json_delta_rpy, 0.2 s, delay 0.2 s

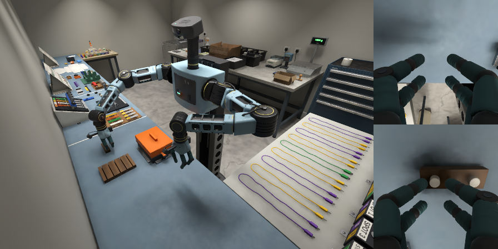R 570 -237 38, 0 0 -100, 1 -100 0, 23, tips 19 -19 131, 19 20 131, -19 20 131, -19 -21 131. L 355 279 169, 0 0 -100, 0 -100 0, 30, tips 19 23 132, 19 -23 131, -19 -23 131, -19 23 132. Base. Camera 667 739 768, -49 -65 -57, -79 62 -3

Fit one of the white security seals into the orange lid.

{"right": {"position": {"x": 0.1, "y": 0.2, "z": -0.5}, "grip": 0.08, "thumb": {"thumb_x": 0.0, "thumb_y": -1.3, "thumb_z": 0.0}, "index": {"index_x": 0.0, "index_y": -3.0, "index_z": 0.0}, "middle": {"middle_x": 0.0, "middle_y": -3.0, "middle_z": 0.0}, "ring": {"ring_x": 0.0, "ring_y": 2.4, "ring_z": 0.0}}}
